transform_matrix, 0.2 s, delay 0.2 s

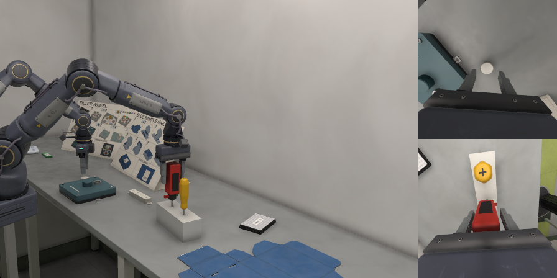R 417 -579 171, -1 0 -100, -91 41 1, 58. L 537 6 56, 0 0 -100, 79 61 0, 50. Base. Camera -678 -1422 651, 82 52 -24, 55 -84 4
right matrix: -0.411 -0.912 -0.006 0.417 -0.912 0.411 0.003 -0.579 -0.001 0.007 -1.000 0.171; gripper: 0.058
left matrix: -0.614 0.789 0.001 0.537 0.789 0.614 -0.003 0.006 -0.003 -0.001 -1.000 0.056; gripper: 0.050
base: 0.000 0.000 0.000

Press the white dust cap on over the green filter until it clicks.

right matrix: -0.411 -0.912 -0.005 0.418 -0.912 0.411 0.003 -0.579 0.000 0.005 -1.000 0.239
left matrix: -0.615 0.789 0.001 0.536 0.789 0.615 -0.003 0.005 -0.003 -0.002 -1.000 0.022
